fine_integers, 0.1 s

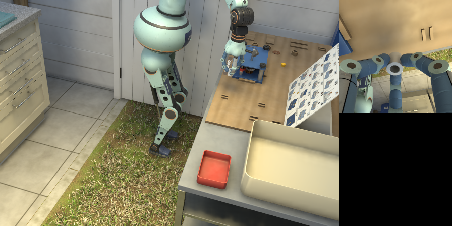R 387 -469 952, -1 1 -100, -72 -70 0, 17, tips 0 -17 146, 14 8 145, -14 8 146. Base. Camera 460 -1946 1755, -18 79 -59, 96 27 8
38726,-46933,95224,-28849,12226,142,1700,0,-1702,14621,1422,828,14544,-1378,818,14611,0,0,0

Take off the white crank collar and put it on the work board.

37786,-49100,91224,-27276,15570,156,221,0,-199,13916,-138,-148,13662,293,-364,13542,-7,-16,0
